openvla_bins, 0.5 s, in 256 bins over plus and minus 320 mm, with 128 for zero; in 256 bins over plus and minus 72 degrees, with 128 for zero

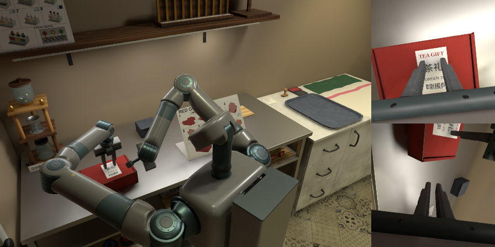R -205 177 1360, -20 23 95, -38 -91 14, 12. L -392 212 1423, -10 72 69, 86 -29 42, 36. Base. Camera 1871, -3 -85 -52

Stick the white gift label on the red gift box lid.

128 128 128 128 128 128 24 131 125 120 128 128 128 72 128 128 128
